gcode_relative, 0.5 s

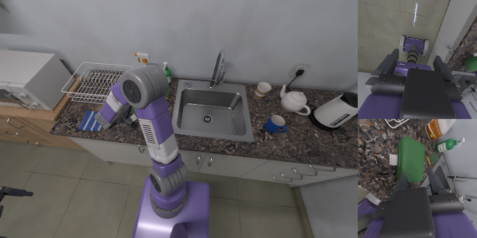R 295 -507 199, -3 -73 -68, -37 -62 69, 56. L 429 -3 368, 0 0 -100, 0 -100 0, 94. Camera -22 -69 841, 6 -53 -84, -99 -12 0

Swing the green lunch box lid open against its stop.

T1 G91 G1 X21.5 Y1.2 Z-45.8 A-11.0 B-2.1 C-5.0 S56.0
